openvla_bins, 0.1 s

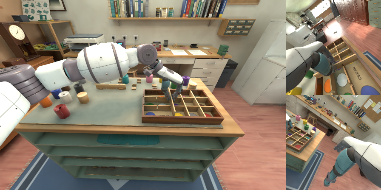R 579 -54 223, 0 79 61, 7 -61 79, 119, tips 21 -14 152, 30 130 154, 6 130 155. L 148 11 550, 10 80 59, -100 8 5, 1, tips 21 -46 153, 29 -66 155, 5 -68 154. Base. Head 4 38. Camera 430, 0 -79 -61

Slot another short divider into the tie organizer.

128 128 128 128 128 128 255 128 128 128 128 128 128 128 128 128 128 129 129 128 128 128 0 128 128 128 128 128 128 128 128 128 128 128 128 128 128
